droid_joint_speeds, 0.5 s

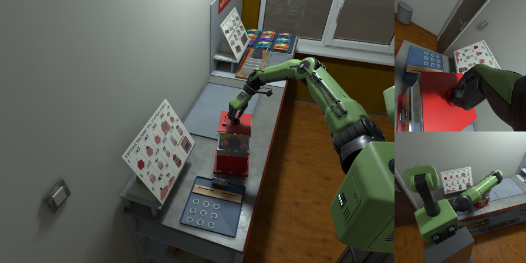R joints -52 101 52 55 62, 384 -640 336, 12 -13 -99, 75 67 0, 23, tips 17 30 124, 22 70 125, 6 66 128, -10 43 56. Torso joints 912. Base. Camera 447 433 1210, 9 -73 -67, -99 -10 -2

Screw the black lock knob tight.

[-0.02, 0.02, 0.00, -0.03, 0.18, 0.92, 0.000, 0.000, 0.000, 0.000, 0.000, 0.000, 0.000, 0.000, 0.000, 0.000, 0.000, 0.000, 0.000, 0.000, 0.000, 0.000]
